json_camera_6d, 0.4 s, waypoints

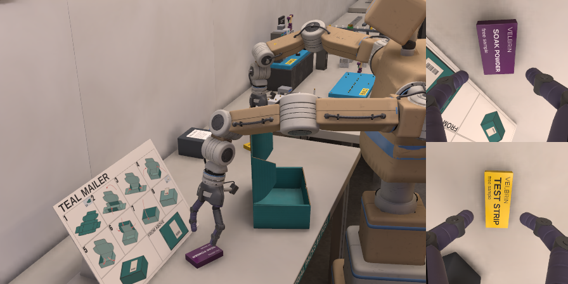R 177 -54 2069, -1 93 37, 59 30 -75, 55, tips 0 -36 146, 0 36 147. L -25 247 1395, -17 95 26, 61 31 -73, 69, tips 0 43 146, 0 -43 147. Base. Camera 1662, -3 -92 -40
{"right": {"position": [0.177, -0.054, 2.069], "rotation": [0.811, -0.206, 0.548, 0.585, 0.305, -0.751], "gripper": 0.055, "thumb": [0.000, -0.036, 0.146], "index": [0.000, 0.036, 0.147]}, "left": {"position": [-0.025, 0.247, 1.395], "rotation": [0.777, -0.036, 0.628, 0.607, 0.306, -0.733], "gripper": 0.069, "thumb": [0.000, 0.043, 0.146], "index": [0.000, -0.043, 0.147]}, "base": [0.000, 0.000, 0.000]}

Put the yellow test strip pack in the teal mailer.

{"right": {"position": [0.178, 0.003, 2.090], "rotation": [0.811, -0.206, 0.547, 0.585, 0.304, -0.752], "gripper": 0.055, "thumb": [0.000, -0.036, 0.146], "index": [0.000, 0.036, 0.147]}, "left": {"position": [-0.022, 0.303, 1.417], "rotation": [0.772, -0.039, 0.635, 0.615, 0.302, -0.729], "gripper": 0.069, "thumb": [0.000, 0.043, 0.146], "index": [0.000, -0.043, 0.147]}, "base": [0.000, 0.000, 0.000]}
